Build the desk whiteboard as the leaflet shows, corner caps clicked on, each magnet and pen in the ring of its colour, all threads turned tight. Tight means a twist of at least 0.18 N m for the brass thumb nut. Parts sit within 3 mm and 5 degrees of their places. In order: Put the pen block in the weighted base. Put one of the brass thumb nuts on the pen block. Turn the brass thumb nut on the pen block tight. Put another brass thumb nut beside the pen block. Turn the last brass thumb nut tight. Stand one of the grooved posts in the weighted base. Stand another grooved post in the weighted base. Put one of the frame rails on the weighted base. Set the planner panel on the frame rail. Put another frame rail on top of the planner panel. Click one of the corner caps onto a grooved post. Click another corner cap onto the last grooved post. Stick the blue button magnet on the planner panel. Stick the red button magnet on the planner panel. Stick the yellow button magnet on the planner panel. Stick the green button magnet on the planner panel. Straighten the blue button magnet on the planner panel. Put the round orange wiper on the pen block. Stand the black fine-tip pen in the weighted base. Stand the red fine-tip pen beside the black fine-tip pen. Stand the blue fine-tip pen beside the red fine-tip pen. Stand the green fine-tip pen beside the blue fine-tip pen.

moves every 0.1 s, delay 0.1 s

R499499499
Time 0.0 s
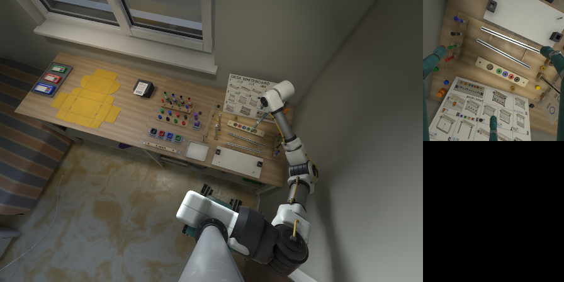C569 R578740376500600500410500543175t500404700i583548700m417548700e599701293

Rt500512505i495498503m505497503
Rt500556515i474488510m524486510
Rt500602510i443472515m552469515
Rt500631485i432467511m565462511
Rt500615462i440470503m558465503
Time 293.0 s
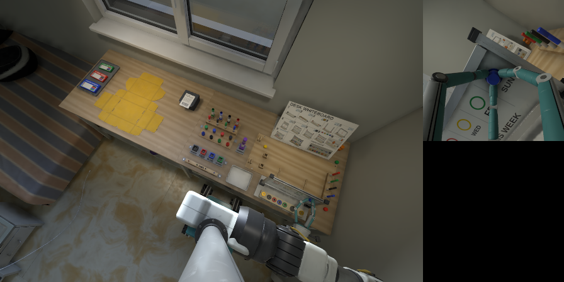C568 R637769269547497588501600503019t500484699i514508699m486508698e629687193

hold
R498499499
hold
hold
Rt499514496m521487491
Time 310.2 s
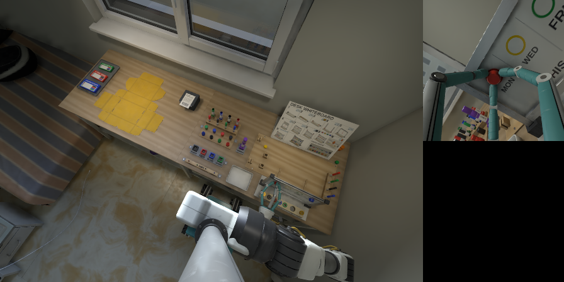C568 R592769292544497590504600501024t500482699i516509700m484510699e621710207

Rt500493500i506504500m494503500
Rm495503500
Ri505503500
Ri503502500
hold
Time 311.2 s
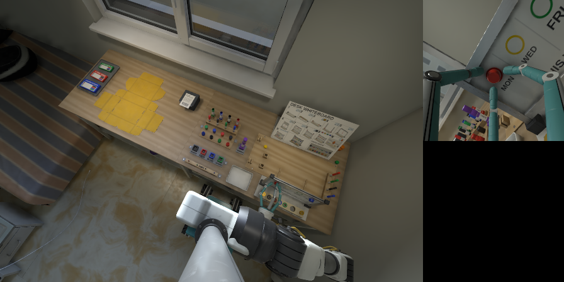C568 R590769290544497590504600501039t500474699i523513699m478513699e620710206

R477498488483500511500
R467501498475501516500
R455505513470501519500
R446509529469502520500e496512512
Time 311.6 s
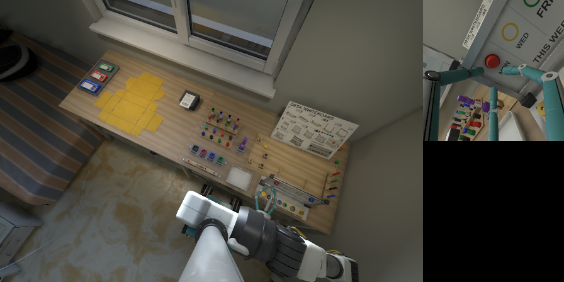C568 R582771286544522587490598480038t500474699i522513699m478513699e622707203

R447510546469501520500
R456510560471501519500
R471508568472501517500
R487506573474502516500
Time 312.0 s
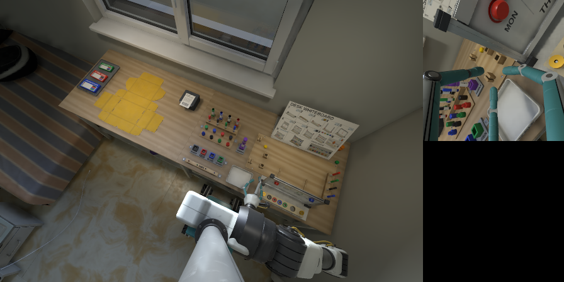C568 R566777301536560571469580449038t500474699i522512699m478513699e619713211

R503504576475502515500e505501562
R516503577477502514500e512489564
R526502575478501513500e515481562
R533503573479502512500
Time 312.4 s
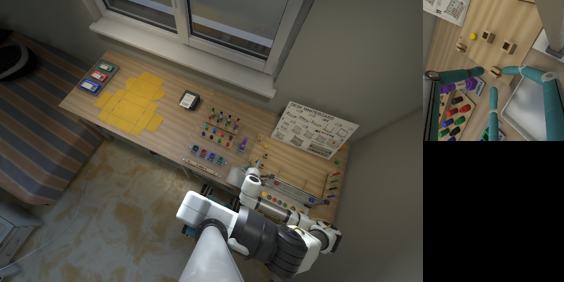C568 R567781326525583550456556430038t500474699i522512699m478513699e618717231

R539504570480502512500
R543507568481503511500
R546513563482503511500
R547519557482503511500
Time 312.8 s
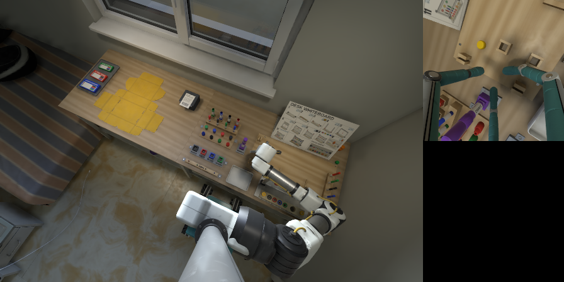C569 R582784351513596526447529420038t500474699i522512699m478513699e621708255

R542524546482504510500
R533526533482504510500
R520524520485504508500
R510522509489502505500
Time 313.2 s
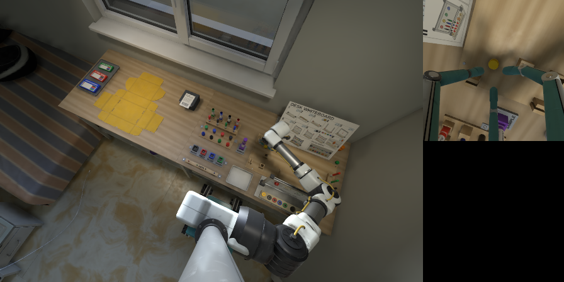C569 R594793362503600507442508419038t500474699i522512699m478513699e618705268

R503517502
R500512499498501500500
R499507498500501500500
R499504499
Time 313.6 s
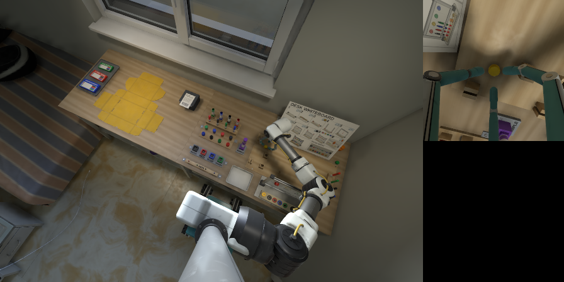C569 R595798363500600500440500420038t500474699i522512699m478513699e613705275

R499502499
hold
R499500499
hold
